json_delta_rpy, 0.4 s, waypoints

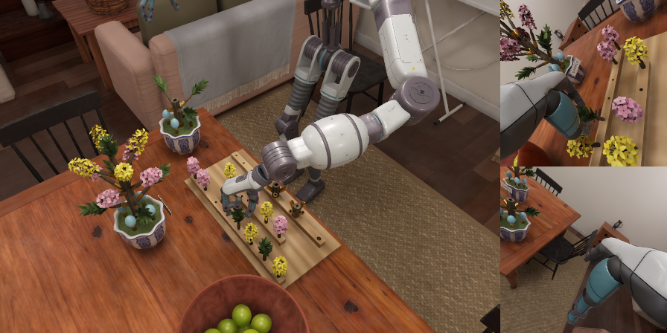R 469 -504 1114, 0 0 -100, 100 0 0, 119, tips 21 -14 152, 30 130 154, 6 130 155. L 795 381 895, 20 17 -96, -66 75 0, 24, tips 22 -27 153, 22 -87 154, 8 -54 84. Base. Camera 1184 900 1866, -42 -50 -76, -75 66 -1

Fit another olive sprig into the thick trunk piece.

{"right": {"position": {"x": -0.3, "y": -0.2, "z": 0.4}, "rotation": {"roll": 0.0, "pitch": -0.2, "yaw": 0.0}}, "left": {"position": {"x": 0.0, "y": -0.4, "z": 68.9}, "rotation": {"roll": 0.3, "pitch": 0.4, "yaw": 0.0}, "grip": 0.08, "thumb": {"thumb_x": 0.3, "thumb_y": -3.4, "thumb_z": -0.3}, "index": {"index_x": 0.0, "index_y": 3.8, "index_z": -0.7}, "middle": {"middle_x": 0.0, "middle_y": 0.0, "middle_z": -0.4}}, "base": {"forward": 0.1, "left": -0.3, "turn_left": 0.0}}
